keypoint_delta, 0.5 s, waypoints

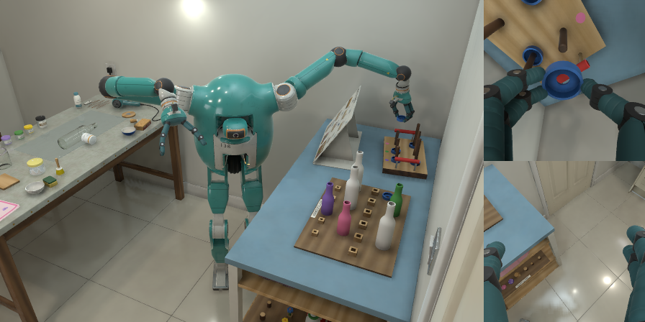R -213 688 1254, 32 65 -70, -91 0 -42, 126, tips 0 -75 146, 12 74 147, -12 74 147. L 767 854 1833, 20 97 14, -54 -1 84, 36, tips 0 26 146, 12 -28 146, -12 -25 147. Base. Camera 1037, -1 51 86, 100 1 0

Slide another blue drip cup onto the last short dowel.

Rt500500500i500500500m500500500 L497576501501503479485501503t500493498i500505499m500505499 B500500500
